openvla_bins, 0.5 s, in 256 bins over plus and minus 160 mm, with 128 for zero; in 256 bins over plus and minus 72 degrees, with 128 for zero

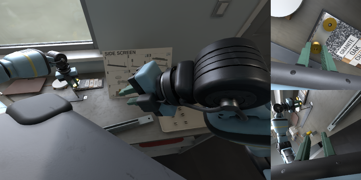R -21 19 283, -66 18 73, 59 73 35, 26. L -424 -35 703, 0 66 76, 91 -31 27, 24. Base. Head 29 49. Camera 553, 0 -66 -75

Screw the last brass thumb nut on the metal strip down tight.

128 128 128 128 128 128 61 128 128 129 128 196 206 30 128 128 128 128 128
